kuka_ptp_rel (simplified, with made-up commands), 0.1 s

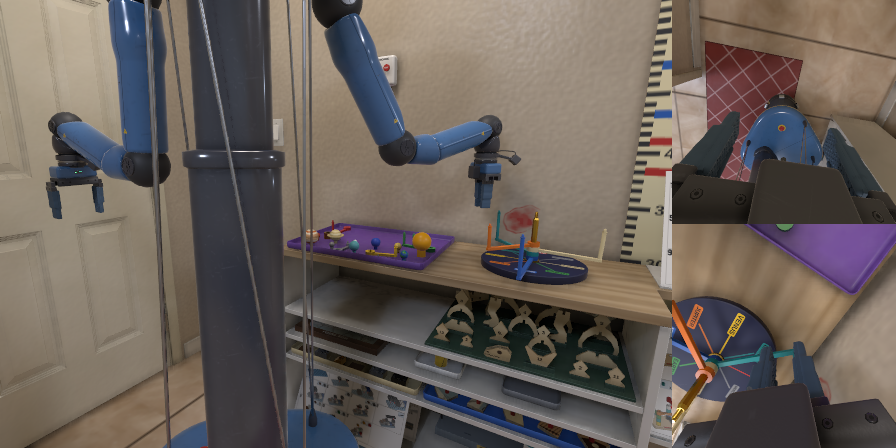R joints 74 23 84 0 -106 -165, 223 -707 158, 0 0 -100, 100 1 0, 22. L joints 53 -5 119 1 -112 -3, 281 451 165, 2 3 -100, 76 -65 0, 94. Torso joints 748. Base. Camera -816 -91 339, 97 -15 -21, -16 -99 -1

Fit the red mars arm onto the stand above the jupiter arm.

R: PTP_REL {A1 -0.94, A2 -1.63, A3 2.48, A4 0.01, A5 -0.84, A6 -0.05}
